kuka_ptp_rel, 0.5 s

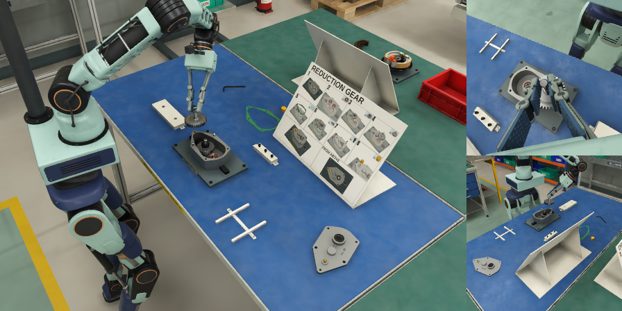R joints 23 51 57 102 -50 100 1, 391 -11 183, -42 -54 -72, -79 61 0, 15. Torso joints 425. Base. Camera -28 -1157 1057, 32 67 -67, 90 -45 -1

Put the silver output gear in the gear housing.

PTP_REL {A1 9.54, A2 -6.81, A3 5.10, A4 19.11, A5 -19.20, A6 -9.60, A7 -17.37}
GRIP(0.1)
